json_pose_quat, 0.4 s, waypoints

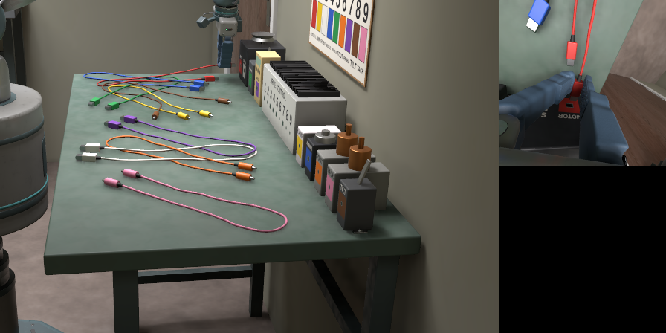R 733 256 47, 5 18 -98, 24 95 19, 15. Base. Camera -87 -1609 520, 41 84 -36, 90 -43 4
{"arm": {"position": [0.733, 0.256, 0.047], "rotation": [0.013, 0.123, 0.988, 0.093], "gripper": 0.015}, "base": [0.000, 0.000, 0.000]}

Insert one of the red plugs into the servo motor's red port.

{"arm": {"position": [0.740, 0.252, 0.046], "rotation": [0.013, 0.123, 0.987, 0.106], "gripper": 0.000}}
